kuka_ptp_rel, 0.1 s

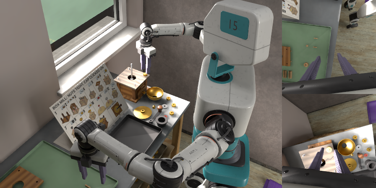R joints 86 68 -82 92 -91 94 155, 466 -415 158, 0 0 -100, -76 65 0, 38. L joints 124 62 -121 91 -75 90 -67, 470 400 227, 0 0 -100, -100 3 0, 64. Torso joints 377. Base. Camera 137 1009 1215, 18 -74 -65, -97 -24 0

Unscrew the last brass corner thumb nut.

R: PTP_REL {A1 -0.39, A2 0.03, A3 -0.12, A4 0.03, A5 -0.16, A6 -0.47, A7 -0.01}
